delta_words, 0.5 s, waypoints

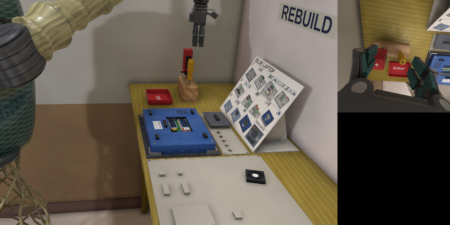R 156 340 1622, 0 100 -1, -5 -1 -100, 80. Camera 607, 2 40 92, 100 -5 0

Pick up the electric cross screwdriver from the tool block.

R left 34 down 11 away 35 ccw 9
